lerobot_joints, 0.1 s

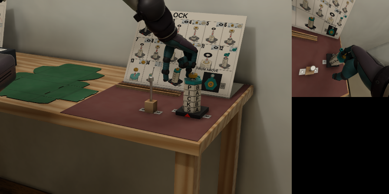R joints 67 45 -29 89 73 38 -85, 168 -580 129, 0 0 -100, 58 -81 0, 48, tips 15 1 124, 19 85 127, 6 44 74, -10 40 66, -22 39 60. Torso joints 745. Base. Camera -1032 -536 465, 95 4 -32, 5 -100 1
{"j1.pos": 66.8, "j2.pos": 44.6, "j3.pos": -28.9, "j4.pos": 89.0, "j5.pos": 73.5, "j6.pos": 37.7, "j7.pos": -84.9, "grip.pos": 50, "thumb_x.pos": 14.8, "thumb_y.pos": 1.5, "thumb_z.pos": 124.4, "index_x.pos": 18.7, "index_y.pos": 85.1, "index_z.pos": 126.6, "middle_x.pos": 6.4, "middle_y.pos": 44.0, "middle_z.pos": 73.7, "ring_x.pos": -10.1, "ring_y.pos": 40.2, "ring_z.pos": 65.8, "little_x.pos": -21.6, "little_y.pos": 38.7, "little_z.pos": 59.8, "t1.pos": 745.1, "forward.pos": 0.0, "left.pos": 0.0, "turn_left.pos": 0.0}

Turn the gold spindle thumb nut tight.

{"j1.pos": 67.4, "j2.pos": 46.5, "j3.pos": -29.4, "j4.pos": 85.7, "j5.pos": 72.8, "j6.pos": 38.8, "j7.pos": -83.2, "grip.pos": 56, "thumb_x.pos": 14.7, "thumb_y.pos": 1.4, "thumb_z.pos": 124.4, "index_x.pos": 17.0, "index_y.pos": 97.1, "index_z.pos": 125.0, "middle_x.pos": 6.4, "middle_y.pos": 44.0, "middle_z.pos": 73.8, "ring_x.pos": -10.2, "ring_y.pos": 40.3, "ring_z.pos": 65.5, "little_x.pos": -21.4, "little_y.pos": 38.6, "little_z.pos": 59.7, "t1.pos": 745.3, "forward.pos": -0.1, "left.pos": 0.0, "turn_left.pos": 0.0}
